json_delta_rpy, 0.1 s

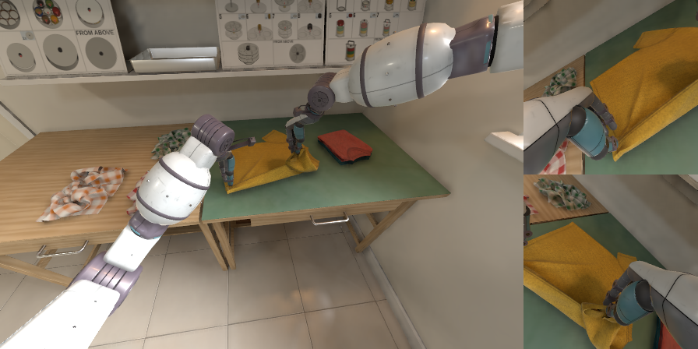R 782 -239 879, -24 -7 -97, 92 29 -25, 0, tips 20 55 151, 32 66 155, 5 66 154. L 706 42 829, -20 -4 -98, -96 -16 20, 12, tips 20 -40 153, 31 -74 155, 6 -71 154. Base. Head -9 46. Camera 235 -12 1321, 69 -10 -72, -15 -99 0

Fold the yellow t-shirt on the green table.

{"right": {"position": {"x": 5.4, "y": 0.5, "z": -2.9}, "rotation": {"roll": -0.1, "pitch": 0.4, "yaw": 0.9}, "thumb": {"thumb_x": -0.5, "thumb_y": -1.1, "thumb_z": 1.0}, "index": {"index_x": 0.1, "index_y": 1.0, "index_z": -0.2}}, "left": {"position": {"x": -0.4, "y": -1.2, "z": 0.8}, "rotation": {"roll": 0.2, "pitch": -1.1, "yaw": 0.0}, "grip": 0.14, "thumb": {"thumb_x": 1.0, "thumb_y": 0.6, "thumb_z": -0.5}, "middle": {"middle_x": 0.1, "middle_y": -1.5, "middle_z": 0.0}}}
